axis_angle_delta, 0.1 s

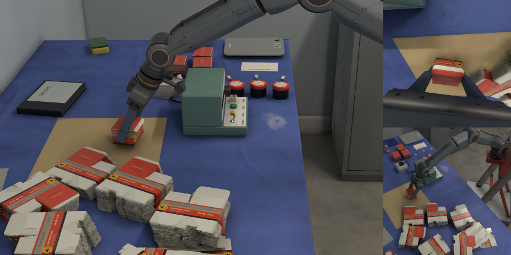R 726 565 40, 35 26 -90, -58 82 1, 81. Camera -613 1407 896, 68 -55 -48, -64 -77 -4

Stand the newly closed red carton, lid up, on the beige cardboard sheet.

position: 0.3 0.1 -1.2; rotation: 0.51 -0.86 0.01 0.4; gripper: 7.8
